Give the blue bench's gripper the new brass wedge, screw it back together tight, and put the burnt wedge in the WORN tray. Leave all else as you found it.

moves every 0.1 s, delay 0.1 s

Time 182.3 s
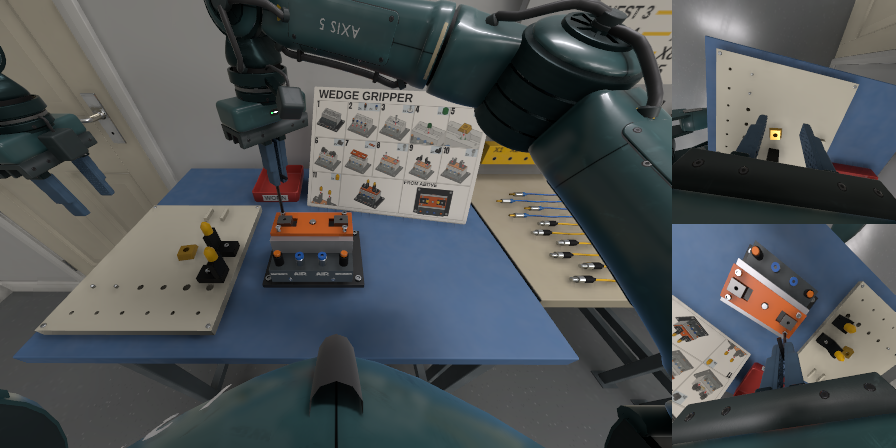C543 R476550333498600502424500436004e545509305 L395559328500600500501500600046e371519259 E500543

R497497498500555500500
R496500500500555500500
R496500500500555500500
R497500501500556501500e493491494
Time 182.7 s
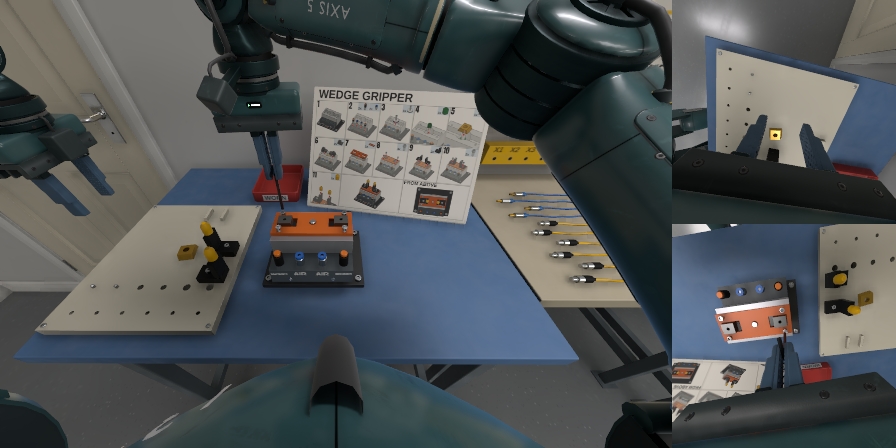C543 R474549333501600503401501512004e542506304 L395559328500600500501500600046e371519259 E500543

R497500501500556501500
R497499502500555501500
R498500502500555501500
R499500503500555500500
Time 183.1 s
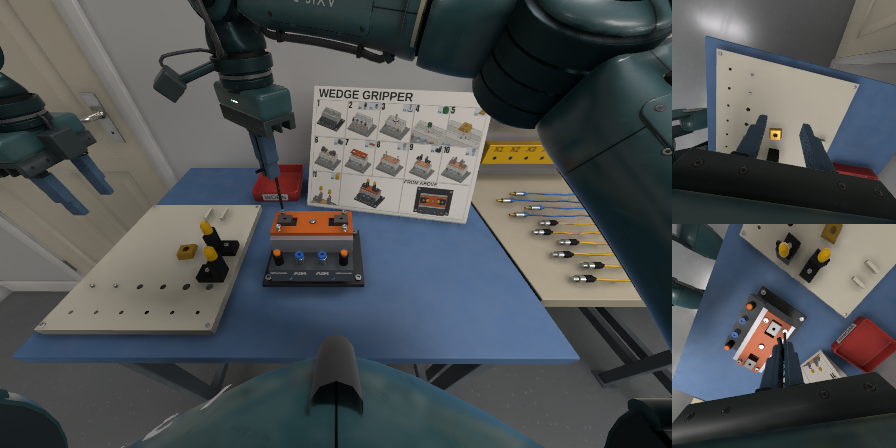C543 R473548333502600501442500582004e539503301 L395559328500600501501499600046e371519259 E500543

R499500504500556500500
R499500504500556501500
R500500503500555501500
R501500503500555500500e498492495
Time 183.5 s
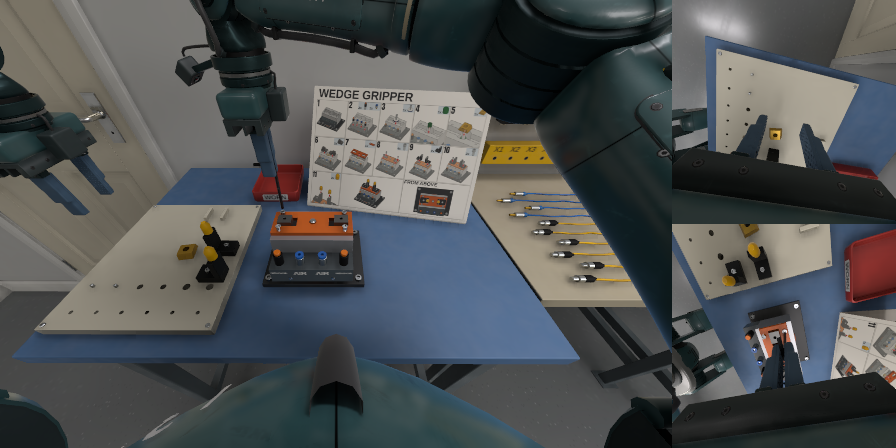C543 R473548335502600499522500598004e537501300 L395559328500600501501499600046e371519259 E500543

R502500503499555500500
R502499503500555501500
R503500503500556500500
R504500501500556500500
